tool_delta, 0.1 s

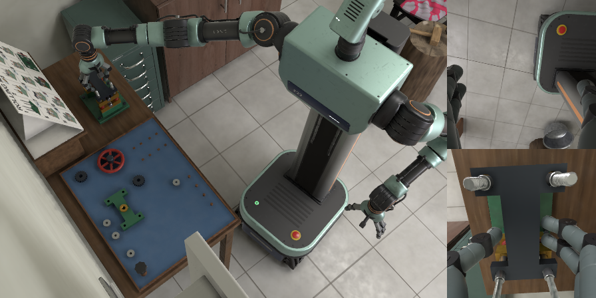R -434 1511 1056, 0 100 -4, -79 -2 -62, 46, tips 0 -32 145, 12 31 147, -12 32 147. L 560 1732 603, 0 100 0, -74 0 67, 126, tips 0 75 145, 12 -74 147, -12 -74 147. Base. Camera 2446, 2 89 46, 100 -2 0

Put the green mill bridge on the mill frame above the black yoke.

R500500498500500500501t500500500i500500500m500501500 L500500500 B500500500
